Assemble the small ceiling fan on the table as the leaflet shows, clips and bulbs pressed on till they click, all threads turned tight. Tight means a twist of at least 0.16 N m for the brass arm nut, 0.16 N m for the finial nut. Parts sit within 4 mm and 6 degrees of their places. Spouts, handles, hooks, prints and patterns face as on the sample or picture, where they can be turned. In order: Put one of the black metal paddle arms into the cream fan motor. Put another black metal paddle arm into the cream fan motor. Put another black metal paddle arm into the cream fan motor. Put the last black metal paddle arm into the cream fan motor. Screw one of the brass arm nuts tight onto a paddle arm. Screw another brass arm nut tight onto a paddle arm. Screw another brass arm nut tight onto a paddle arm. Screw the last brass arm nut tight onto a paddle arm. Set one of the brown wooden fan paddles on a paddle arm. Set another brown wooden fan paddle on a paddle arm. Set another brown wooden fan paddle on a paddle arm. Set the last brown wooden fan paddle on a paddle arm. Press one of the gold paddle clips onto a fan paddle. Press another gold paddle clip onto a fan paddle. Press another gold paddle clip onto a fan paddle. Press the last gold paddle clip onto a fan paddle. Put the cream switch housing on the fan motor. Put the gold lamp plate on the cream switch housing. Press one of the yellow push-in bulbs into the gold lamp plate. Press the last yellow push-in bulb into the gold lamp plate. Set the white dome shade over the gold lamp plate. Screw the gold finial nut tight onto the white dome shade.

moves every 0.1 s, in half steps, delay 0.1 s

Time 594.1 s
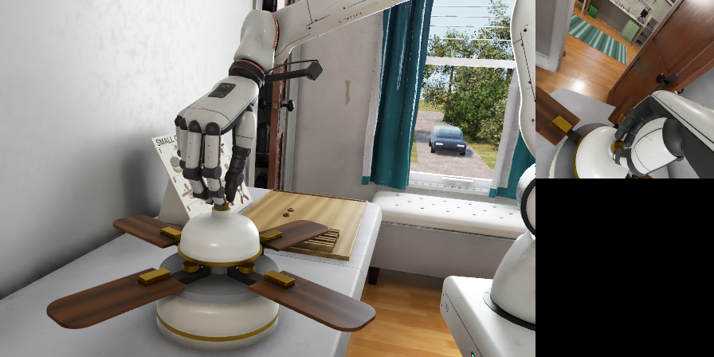C513 R482548443500600501442501419012t521550677i534584678m509582678r486557594l470555585e588454434

Ri500496500
R503500501t501509498i499499499m500497498r500500498l500500499
Rr500501497l500500498
Rm499496499r500501496l500501497
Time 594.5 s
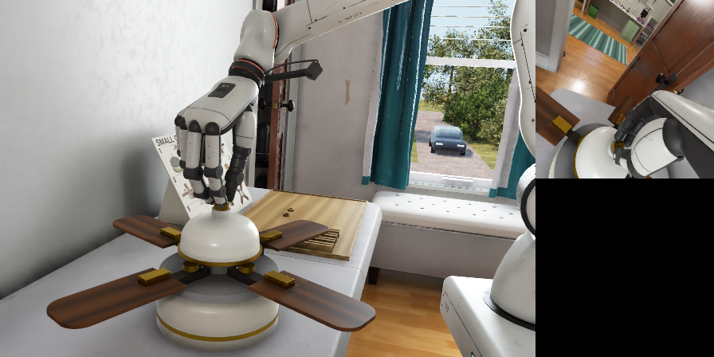C513 R482548443500600501442501419009t521551676i533581677m509582678r486557593l470556584e588454434

R503500501i500499499m499495498r500501497l500501497
Rt500507499i500498500m500494498r499500497l500501497
Rt500508498i500497499m500493497
R502502499500502500500t500509497r500500498
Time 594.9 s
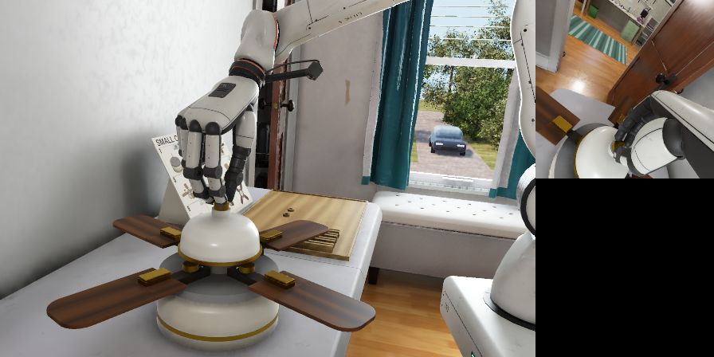C513 R482547444500600500442501419008t522552676i533581677m509582678r486558589l469557580e588454434

R502504499500516500500t500510497i499497499m499492497l501500499
R504506499500534500500t500511496m499492496l501500499
R504510499502554499500t501512496m499491496r500501499
R504514499502570499500t502513496i500497499l500500499
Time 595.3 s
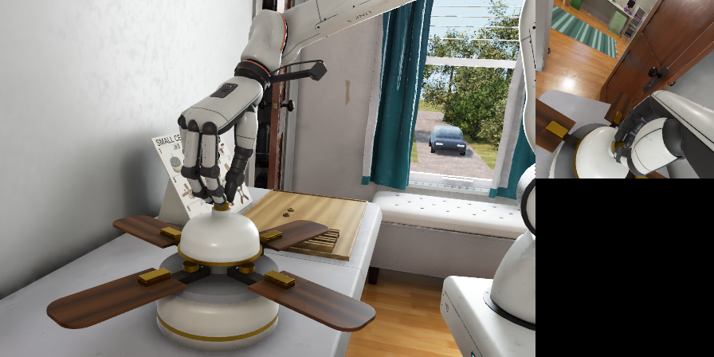C513 R482548443500600500428500430007t520552676i533580677m508582678r486558588l470557579e591453433

R504514500502570499500t502515496m500491496r499501498
R504514500502562499500
R504514499502556499500t503516495m500489495l501500499
R504516499504548499500t504517495i499497500m499488495
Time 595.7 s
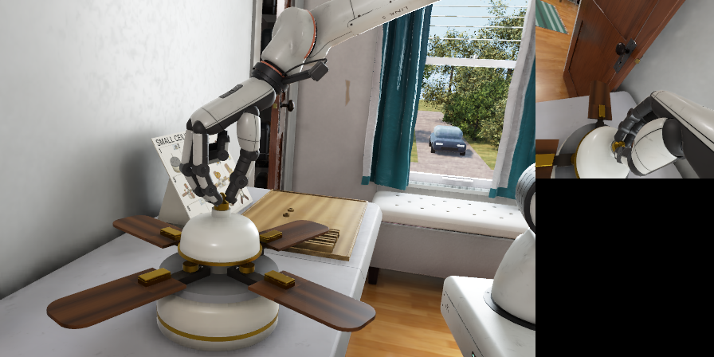C513 R482548443501600499404500472007t519553676i533579676m509583678r486559586l469557578e603450427

R504516499504544499500t505518494i499497499m499487494r500500499l501500499
R504516499502542499500
R504516499502540499500t506520493i499497499m499485494r500501498l500501499
R502516499501540497500t507521493m499485493l500501499
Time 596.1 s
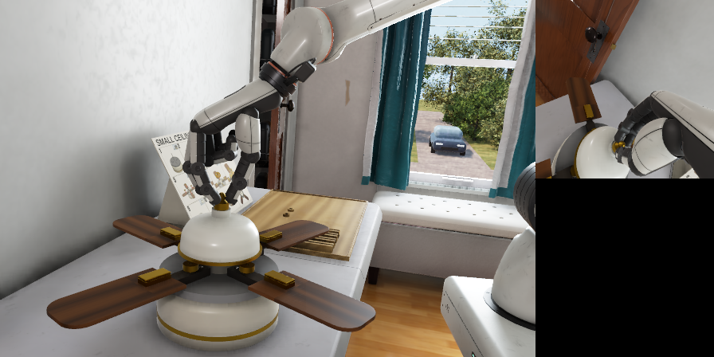C513 R482548443500600500400500505006t517553676i533578676m509583678r486558585l470557577e610450425

R502516499501538497500t508522493i499496499m499484493l500501499
R502516499501538497500t509523492m499483492l501500499
R502516499501542497500
R503516501503546497500t510525491i499496499m499482491r500501499l501500499
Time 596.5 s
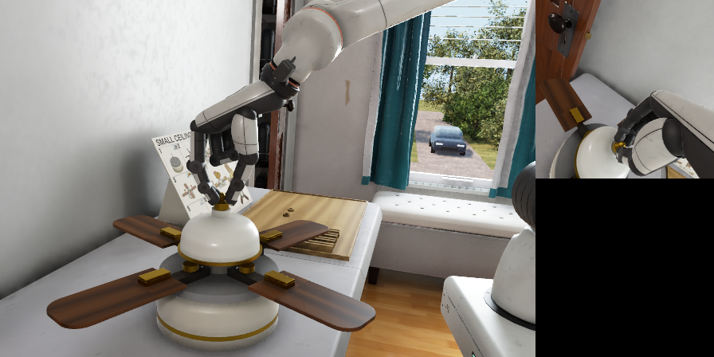C513 R482548443499600500406499533005t517554676i533577676m508583678r486559584l469558576e612450424

R502516499502548495500t507525491i498493498m500486494r500501498
R502516499500556496500t507526490i498492497m500486493l500501498
R500516500501566497500t508526490m500485493r500501498
R503514501501556497500t510527490m499484493r500501498
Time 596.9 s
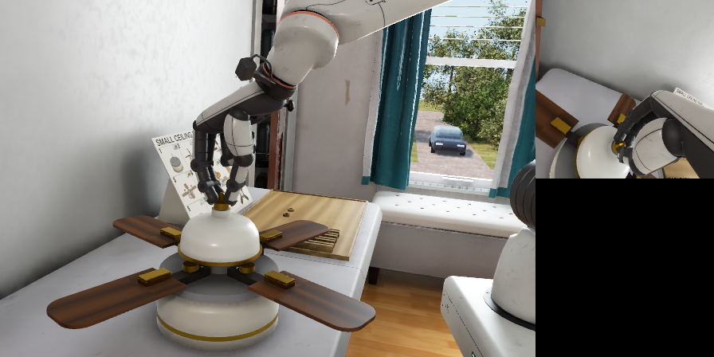C513 R482548443499600500425499566003t514555675i534577676m509583678r486560582l469559575e609450424

R503514501500538496500i497493497l500500499
R503514501500520494500t511526490r499501498l500500499
R503514503t511525491
Rt512524491m500484493
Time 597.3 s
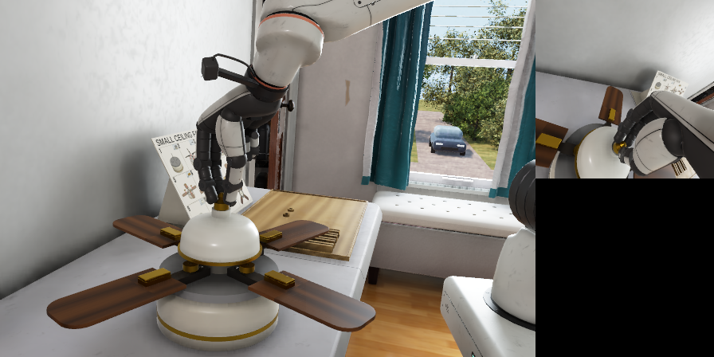C513 R482548442499600501443498582003t512556675i533576676m508583678r486561580l469559573e603451424

R506514504499502496500i498494498l501500499
hold
Rt510519494i498495498m500488495
R503512503t504507498i499498499m500495498l500500501
Rt500499500i500501500m499500500
R503510503t500499500m500501500
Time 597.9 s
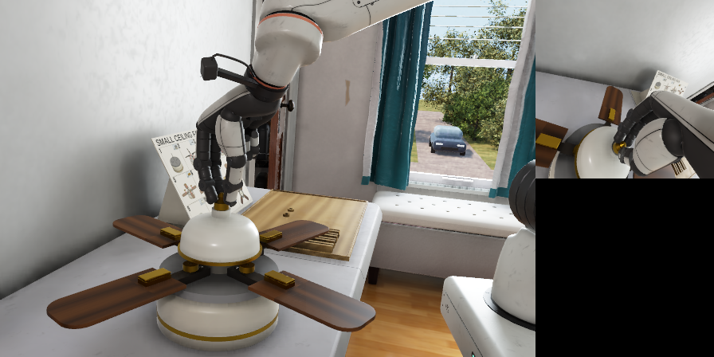C513 R482548442499600501443499582004t512555675i534576676m509583678r485561580l468559573e603451424

R504508500t500498500i500503500m500502500
R504506500t501498500i500504500m500503500
R503506501499500498500t502494500i500507501m500505500r500499501l501499501
R503504503499486498500t507491501i500511502m500506500r501497504l501498505
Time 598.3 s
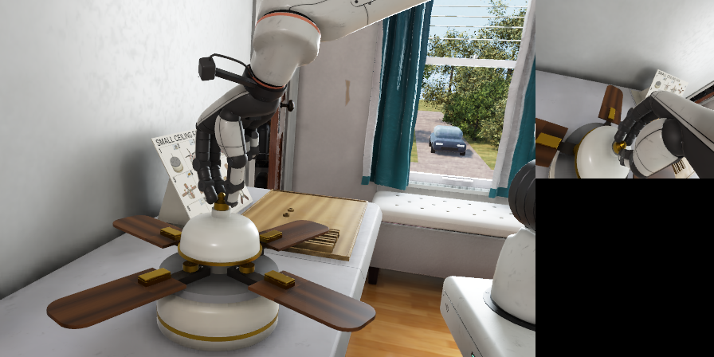C513 R482548442500600501443499582009t511552675i534578675m508586678r485561580l468559573e602451424

R503502503499470498500t510491502i500514503r501495506l500500505
R503500503498454501500t507496502i500512503m501500500r500498509l501499505
R503498501498444501500i500504501l501500504
R503498501498440501500i500497500r500499504l501499503
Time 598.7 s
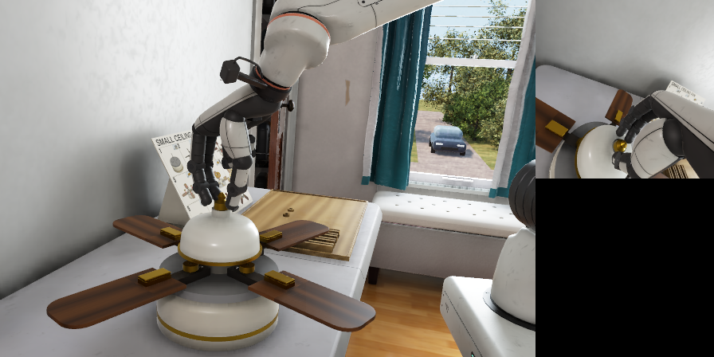C513 R482549443501600500424501565027t520543677i534593678m509590678r486557588l469557579e606450424

R501496502499446503500t501501500r500500503l500500502
R501496504499452503500i500496500r500500503l500500502
R501496502499458503500
R501498502499460503500r500500502l501499502
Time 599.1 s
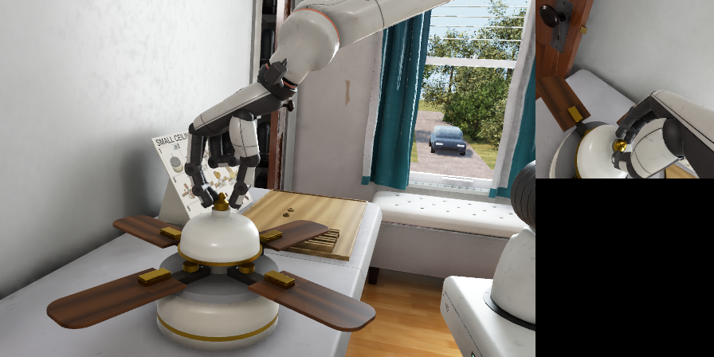C513 R482548443502600501405501531024t521544677i534589678m509589678r486557592l469557582e611450424

R501498502498460501500
R501498502496460501500
R501498502496460501500l501499501
R501496504498458501500
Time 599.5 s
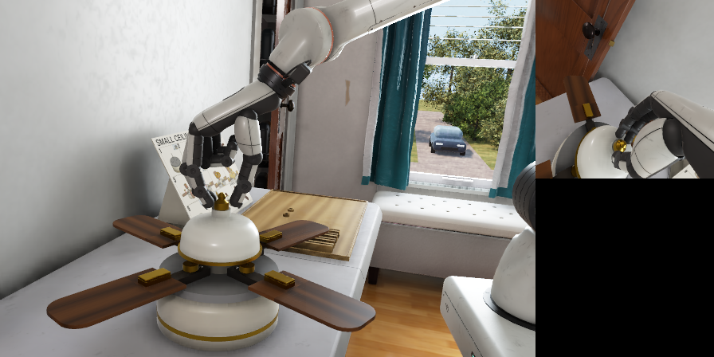C513 R482548443501600501400501501023t521544677i534588678m509589678r486557594l469556584e610450424

R501496502498456501500
R498498501498462501500
R498498501498470501500
R501498502498482501500
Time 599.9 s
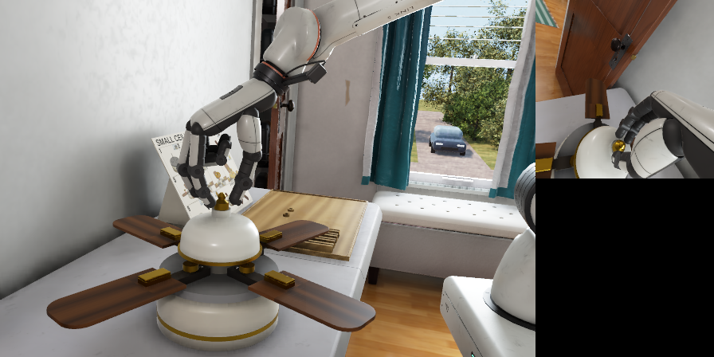C513 R482548443501600502404501472023t521544677i534588678m509589678r486557594l470555584e605450426

hold
hold
hold
Rt500506500i500494500m500494500
R503498501
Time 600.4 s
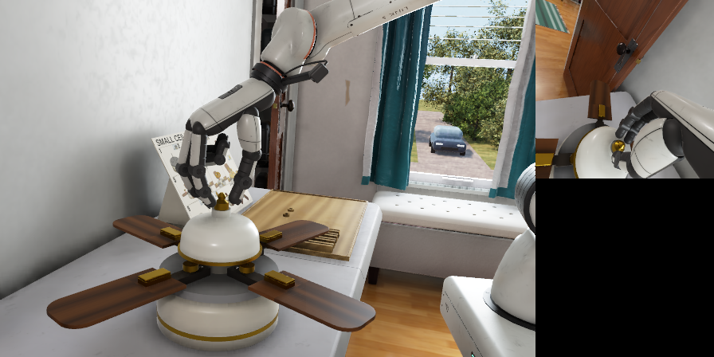C513 R482548443500600501406500467023t521544677i534588678m509589678r486557594l470555584e604451427

R504498500t500506500i500494500m500494500
Rt500502499
Rt501507498i499496499m500496498r500500499l500500499
Rr500501497l500500498
Rt500507498i499495498m499495498
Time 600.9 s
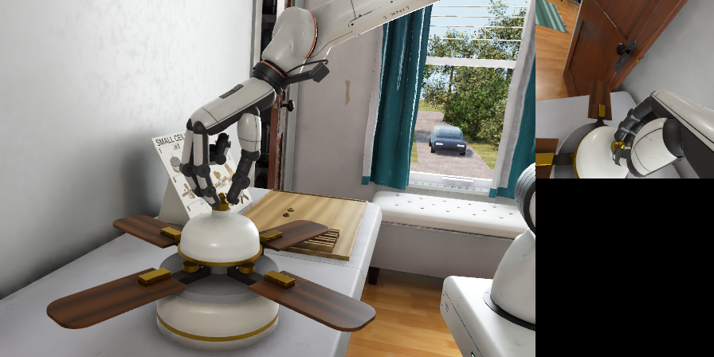C513 R482548443500600501406500467012t522550677i534583679m509583679r486557594l470555584e604450427

R503500501r500501497l500501498
hold
Rm500495498
R503502501500506500500t500506499r500500499l501500499
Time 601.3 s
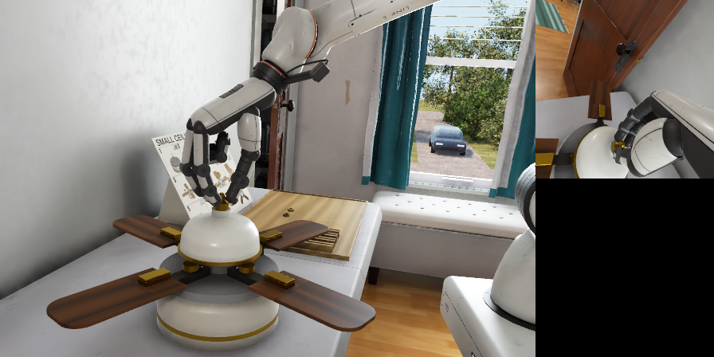C513 R482548443500600501406500467009t521551676i533580678m508582678r486558590l469556582e604450427

R503504501500520500500
R504506500499532498500t500508498i499496499m500494497r500500498l501500499
R504508499501540497500
R502512499502542499500t501509497i499496499m500493497l500500499
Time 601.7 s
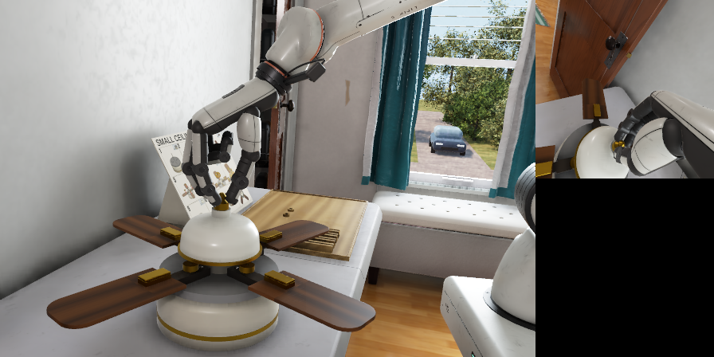C513 R482548443501600500401501484007t520553676i533580677m509583678r486558589l470556580e607450426

R502512499502542499500
R504514500502542499500t504511497m499492497r500501498l500500499
R503514501502540499500t505511497i499497499m499491496l500500499
R504514500501538497500t506512497m499490496
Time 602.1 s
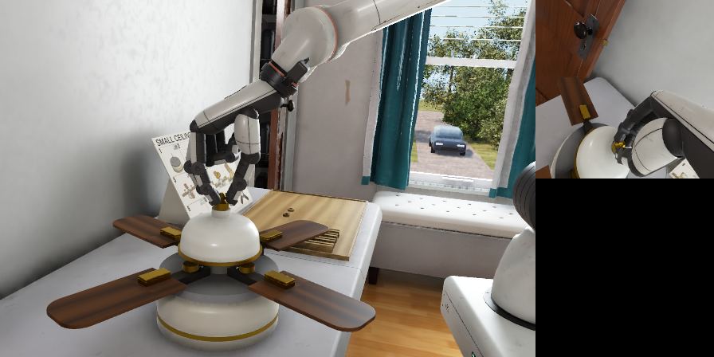C513 R482548443500600500401500515006t518553676i533577677m509583678r486558588l470556579e611450424

R503514501501540497500t507513496l501500499
R504516500503542497500t508514496m500489495r499500499
R504516500502548495500t509516495i499498499l501501499
R503516501500556496500
